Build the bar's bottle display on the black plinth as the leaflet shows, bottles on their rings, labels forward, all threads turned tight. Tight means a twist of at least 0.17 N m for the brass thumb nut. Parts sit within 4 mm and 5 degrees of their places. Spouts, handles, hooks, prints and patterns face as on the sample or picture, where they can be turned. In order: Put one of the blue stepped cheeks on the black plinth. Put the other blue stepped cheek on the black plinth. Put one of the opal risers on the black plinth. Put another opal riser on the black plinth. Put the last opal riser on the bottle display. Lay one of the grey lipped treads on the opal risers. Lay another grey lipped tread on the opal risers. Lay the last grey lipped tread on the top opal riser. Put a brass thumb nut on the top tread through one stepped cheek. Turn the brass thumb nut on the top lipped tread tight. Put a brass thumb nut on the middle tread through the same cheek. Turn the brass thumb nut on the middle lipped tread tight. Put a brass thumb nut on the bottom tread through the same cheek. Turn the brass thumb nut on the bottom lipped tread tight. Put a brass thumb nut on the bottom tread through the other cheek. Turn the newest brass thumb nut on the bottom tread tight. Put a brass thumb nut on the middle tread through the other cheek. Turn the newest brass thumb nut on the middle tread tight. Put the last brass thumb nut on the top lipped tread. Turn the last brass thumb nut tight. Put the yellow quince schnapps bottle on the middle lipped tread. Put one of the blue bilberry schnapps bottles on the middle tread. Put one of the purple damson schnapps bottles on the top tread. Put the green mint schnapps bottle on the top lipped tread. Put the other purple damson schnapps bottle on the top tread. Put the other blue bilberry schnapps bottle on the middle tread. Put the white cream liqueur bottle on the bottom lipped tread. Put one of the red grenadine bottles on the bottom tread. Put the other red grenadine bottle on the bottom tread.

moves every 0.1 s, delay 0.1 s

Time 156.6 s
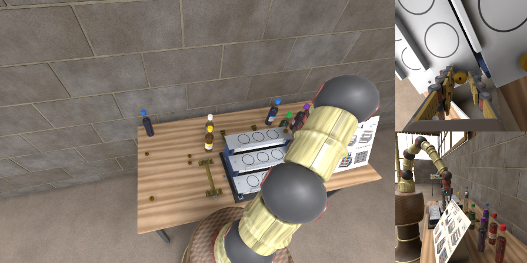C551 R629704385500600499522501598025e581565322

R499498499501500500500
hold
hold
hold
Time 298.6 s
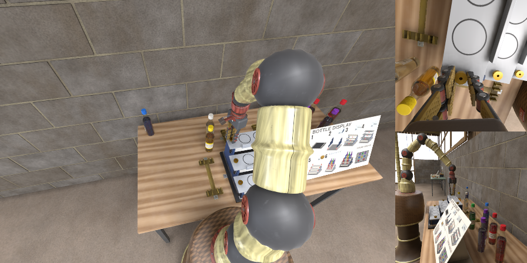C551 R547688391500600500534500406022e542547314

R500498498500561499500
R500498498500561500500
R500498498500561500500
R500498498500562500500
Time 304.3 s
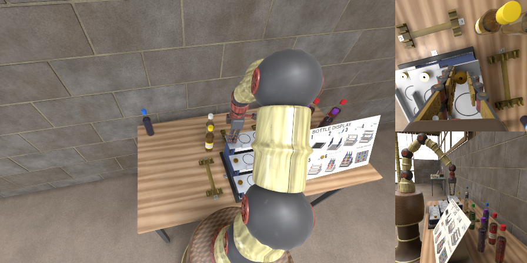C551 R547688392500600500510500599022e541547314

R501499499500561500500
R501499499500561500500
R501499499500561500500
R501499499501562500500
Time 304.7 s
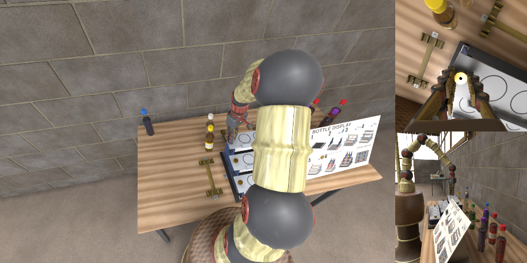C551 R547688392500600499584500554022e541548315

R501499499501562500500
R501499499500561500500
R501499498500561500500
R500499498501561500500
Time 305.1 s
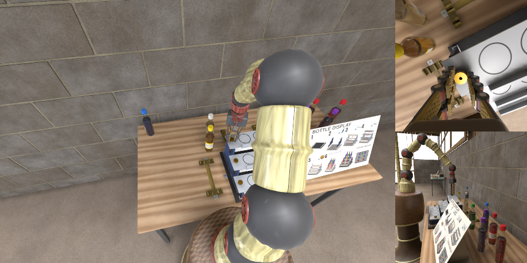C551 R547688392500600499595500468022e542548315

R500499498501562499500
R500499498500562500500
R500498498500561500500
R500498498500561500500
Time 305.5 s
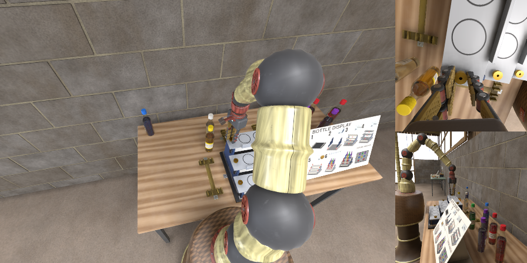C551 R547688391500600499534500406022e541547314

R500498498500561500500
R500498498500561500500
R500498498500561499500
R500498498500562499500
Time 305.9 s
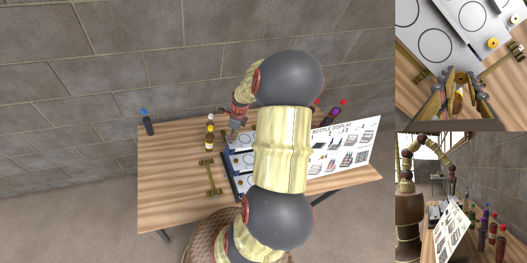C551 R547688391500600500448500415022e541547314

R500498498500562500500
R500498499500557500500
R500498498500536499500
R500498498500514499500
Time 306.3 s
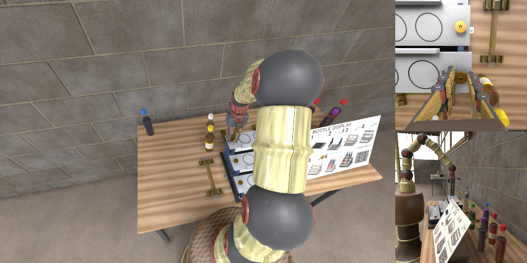C551 R547688391500600499402500482022e541547314

hold
hold
R500498498500499500511
hold
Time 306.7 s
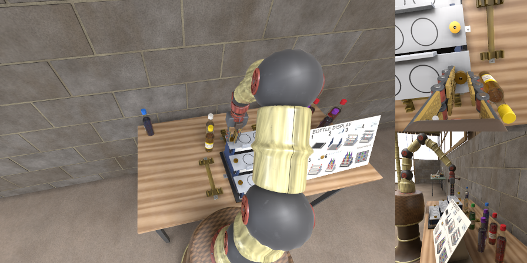C551 R547688391500600500401500488022e541547314

hold
hold
hold
hold
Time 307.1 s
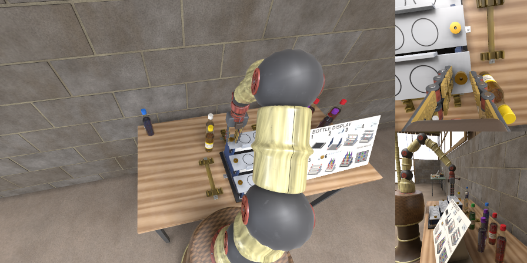C551 R547688391500600499401500487033e541547314

R499499499500496499500
R500499499500475499500
R500498499500452500500
R500498498500441500500
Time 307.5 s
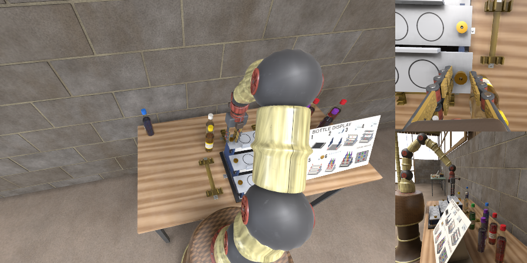C551 R547688391501600499407500463033e541548314

R500498498500439500500
R500498498500439500500
R501498499500439500500
R501499499500439500500
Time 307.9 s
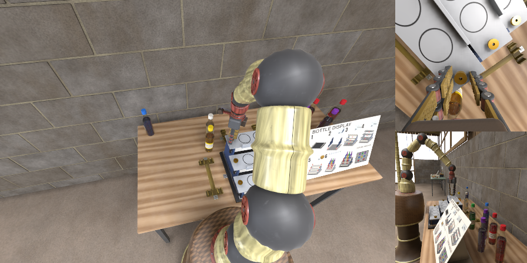C551 R547688391501600500470500405033e541547314

R500499499499439500500
R500498499499439500500
R500498499500438500500
R500498499500438500500
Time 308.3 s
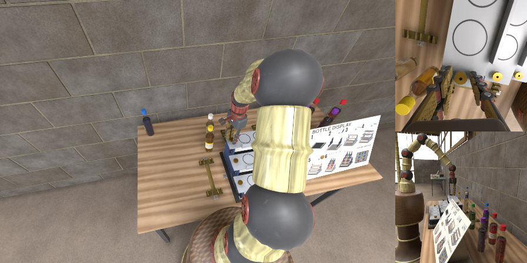C551 R547688391501600499556499417033e541547314

R500498499500439500500
R500498500500439500500
R500499499500439500500
R499499499500439500500
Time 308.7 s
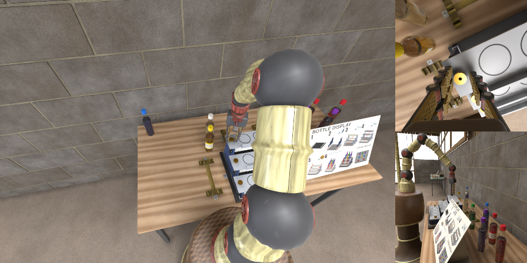C551 R548688392500600500600500492033e541547314

R499498499500439500500
R499498499500439500500
R499498499500439499500
R499498499500438499500
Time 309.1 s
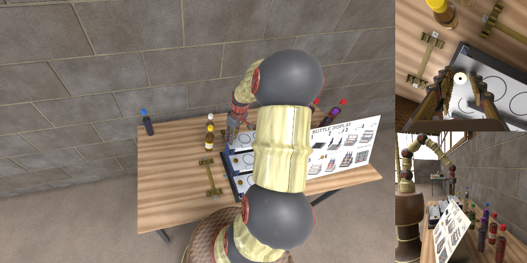C551 R547688392500600500568500573033e541548314

R499498498500438500500
R499499498500439500500
R499499498500443500479
R499498499500464500500
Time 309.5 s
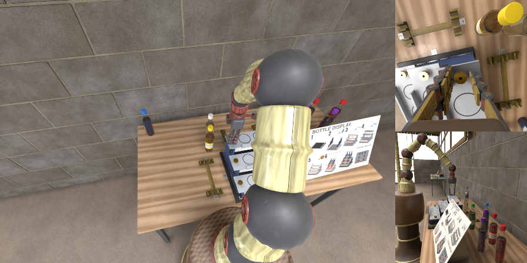C551 R547688392500600500486500599033e541547314

R499498499500486500500
hold
hold
R500498498
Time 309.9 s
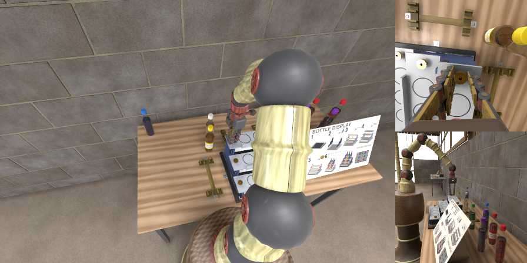C551 R547688391500600499464501593023e541548314

hold
hold
hold
hold
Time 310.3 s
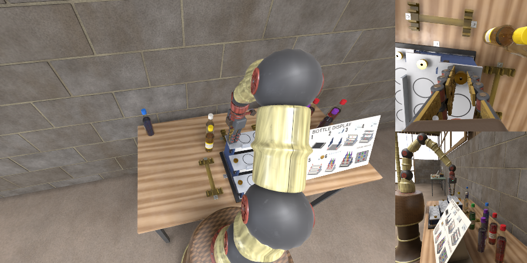C551 R547688391500600500464501593022e541547314

R500498499500504500500
R500498499500525500500
R500498499500548500500
R501498499500559500500
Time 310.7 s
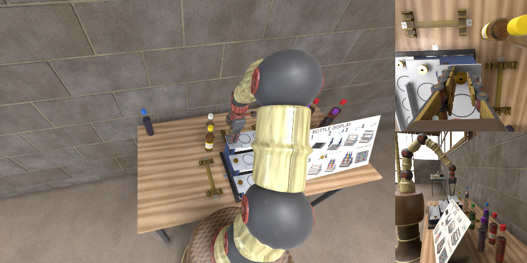C551 R547688392500600500488501599022e541548314

R501498499501561500500
R501498499501561500500
R501498499500561500500
R501498499501562500500
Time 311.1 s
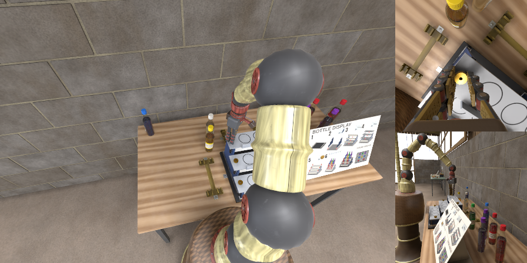C551 R547688392500600499570500572022e541548314

R501498499501562500500
R501498498500561500500
R501498498500561499500
R501498498500561499500
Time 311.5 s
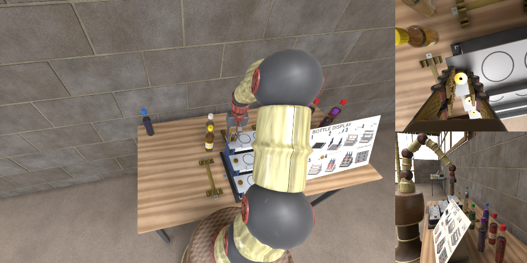C551 R547688391500600499600500490022e542548314

R501498498500561500500
R501498498500561499500
R500498498500562499500
R500498498500562499500
